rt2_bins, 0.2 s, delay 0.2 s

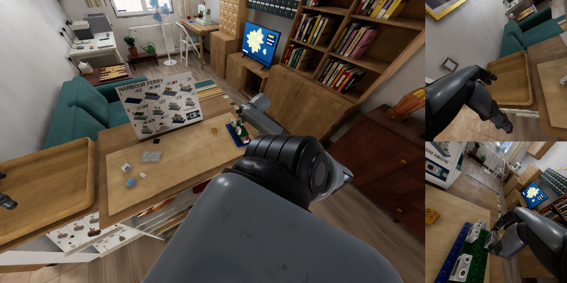R 278 -686 98, 4 -4 -100, 61 -79 5, 14, tips 16 26 123, 25 66 124, 6 45 63, -14 43 57. L 596 108 312, 0 0 -100, -100 0 0, 96, tips 17 13 122, 29 -106 123, 6 -107 125, -18 -107 121. Base. Head -58 51. Camera 90 -64 657, 34 -53 -78, -85 -53 0

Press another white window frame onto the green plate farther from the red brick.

0 128 128 128 128 128 128 255 128 128 128 128 128 128 128 128 128 128 128 128 128 128 128 128 128 128 0 128 128 128 128 128 128 128 128 128 128 128 128 128 128 128 128 128
